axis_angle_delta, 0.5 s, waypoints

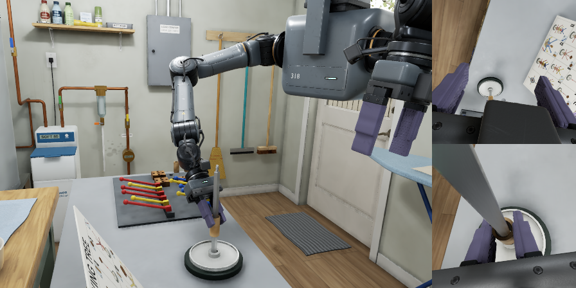R 499 7 132, 8 73 -68, 99 -11 0, 26. L 522 413 434, 12 -10 -99, 98 -15 13, 94. Base. Camera 1037 610 550, -64 -73 -24, -76 65 4

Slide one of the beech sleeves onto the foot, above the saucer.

right position: 0.0 0.0 -5.0; rotation: -0.66 -0.66 -0.34 0.4; gripper: 0.0
left position: 0.0 0.0 0.0
